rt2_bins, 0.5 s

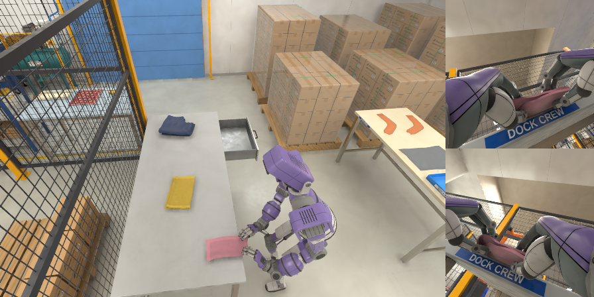R 341 31 811, 82 54 -21, 17 11 98, 14, tips 15 33 124, 21 63 125, 4 63 125, -13 62 122. L 341 104 811, 82 -53 -21, -18 11 -98, 6, tips 16 -39 122, 21 -59 124, 4 -62 124, -13 -60 122. Base. Camera 557 722 2262, -8 -73 -68, -99 11 1

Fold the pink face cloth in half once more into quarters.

0 128 128 129 128 128 128 255 128 132 128 128 123 128 128 125 128 128 124 128 128 128 129 128 128 128 255 129 120 124 128 133 126 128 132 127 128 130 128 128 128 128
